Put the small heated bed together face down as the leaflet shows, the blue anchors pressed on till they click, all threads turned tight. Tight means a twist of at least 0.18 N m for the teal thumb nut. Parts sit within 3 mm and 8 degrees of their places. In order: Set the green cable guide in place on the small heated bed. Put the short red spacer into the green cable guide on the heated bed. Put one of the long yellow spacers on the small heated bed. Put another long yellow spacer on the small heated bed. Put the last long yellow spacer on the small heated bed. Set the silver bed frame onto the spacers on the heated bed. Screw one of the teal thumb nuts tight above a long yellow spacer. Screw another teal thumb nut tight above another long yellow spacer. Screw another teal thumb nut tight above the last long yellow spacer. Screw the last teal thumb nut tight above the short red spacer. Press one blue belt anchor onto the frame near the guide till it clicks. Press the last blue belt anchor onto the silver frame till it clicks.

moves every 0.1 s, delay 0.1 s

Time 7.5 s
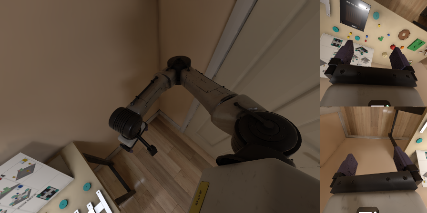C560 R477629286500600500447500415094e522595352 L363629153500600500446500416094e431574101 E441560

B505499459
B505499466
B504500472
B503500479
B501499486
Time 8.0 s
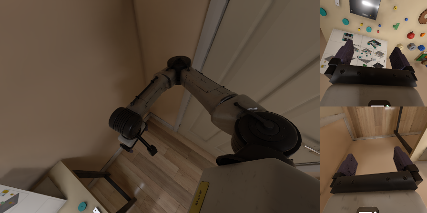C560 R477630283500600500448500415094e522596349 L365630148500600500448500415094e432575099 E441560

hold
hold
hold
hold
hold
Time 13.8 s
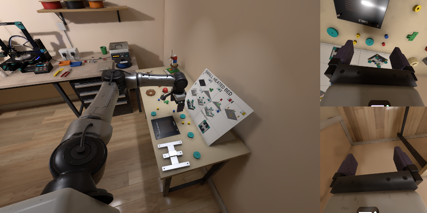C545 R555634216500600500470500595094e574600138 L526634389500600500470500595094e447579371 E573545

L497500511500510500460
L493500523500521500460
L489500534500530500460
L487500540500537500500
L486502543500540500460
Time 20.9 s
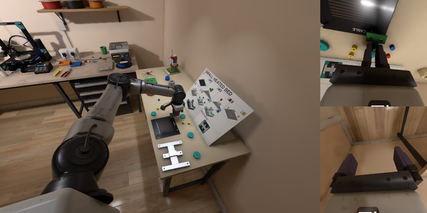C545 R555634216500600500470500595094e574600138 L527655389501600500475501597013e450584371 E573545

L500505500
L500506500
L500506500
L500506500
L500506500
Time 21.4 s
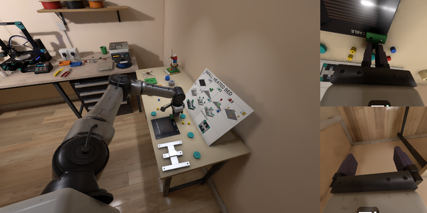C545 R555634216500600500470500595094e574600138 L527657389501600500475501597013e451585371 E573545

L500506500
L500506499
L500506499
L500506500
L500506500
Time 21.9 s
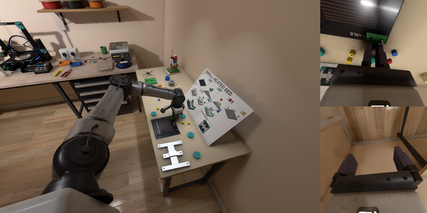C545 R555634216500600500470500595094e574600138 L527661389501600500475501597013e452586371 E573545

L500506500
L500505500
L500504500
hold
hold
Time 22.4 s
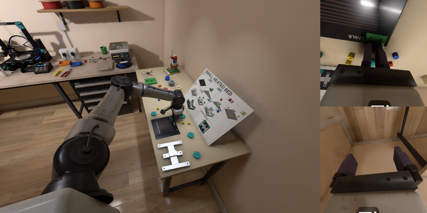C545 R555634216500600500470500595094e574600138 L527663388501600500475500597013e453587371 E573545

L500501500500500500510
L500501500500500500508
hold
hold
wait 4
L500488500
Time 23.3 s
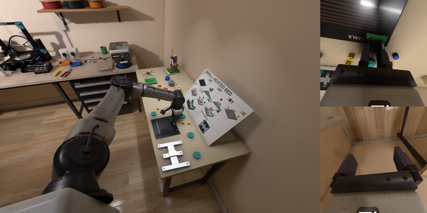C545 R555634216500600500470500595094e574600138 L527663388501600500475500597021e453587371 E573545

L501477502500500500511
L504471512
L508474523
L513484533500499500500
L514496538
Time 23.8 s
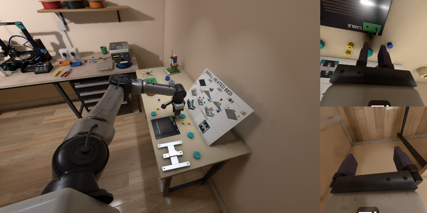C545 R555634216500600500470500595094e575600138 L529652395501600500475501597032e455585371 E573545

L512506532
L508512522
L503514511
L500512504
L500509501
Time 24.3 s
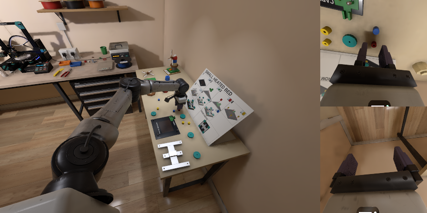C545 R555634216500600500470500595094e574600138 L534655407501600499474501597032e463589370 E573545

L500507500
L500505500
L500503500
hold
hold
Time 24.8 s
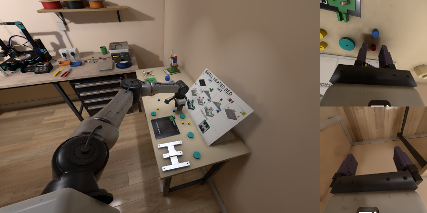C545 R555634216500600500470500595094e574600138 L534659407501600500474500597032e464590369 E573545

hold
L501504500500500501500
L501509501
L501512501
L500512500
L500509500
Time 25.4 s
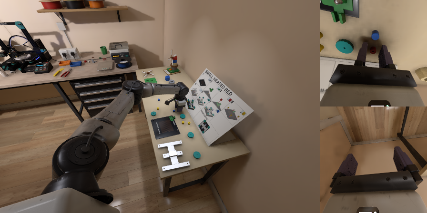C545 R555634216500600500470500595094e574600138 L534662408500600500474500597032e466592369 E573545

L500505500
hold
hold
L500500500500500500468
hold
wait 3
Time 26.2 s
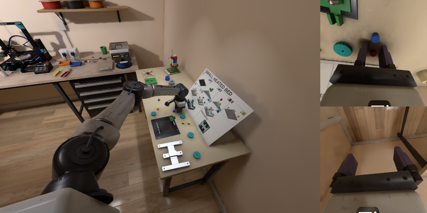C545 R555634216500600500470500595094e574600138 L534664408500600500474500597028e467593369 E573545

hold
hold
hold
hold
hold
L499487500
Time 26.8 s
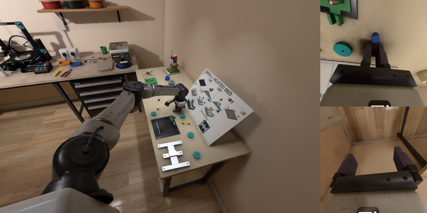C545 R555634216500600500470500595094e574600138 L534664407500600500474500597015e467593369 E573545

L497474497
L489467488
L479470477
L470481468
L467493464499501500500
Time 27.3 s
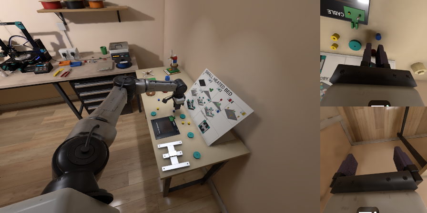C545 R556631216500600500469500595094e577597138 L525648399500600501472499596015e451582370 E573545

L472502468
L480506477
L489508488
L496509495
L500507499
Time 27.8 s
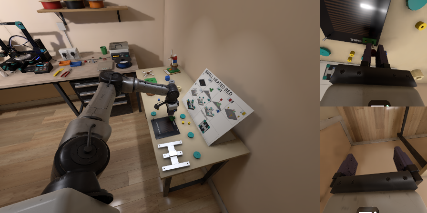C545 R555634216500600500470500595094e574600138 L517653389500600500475500597015e442581370 E573545

L500504500
L500502501
hold
hold
hold
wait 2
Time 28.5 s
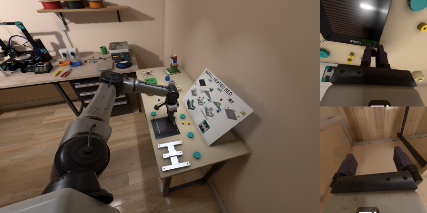C545 R555634216500600500470500595094e574600138 L517655389500600500475500597015e442581370 E573545

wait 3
L499501500
L499502499
L498503499
L499504500
L500505500
L501505500
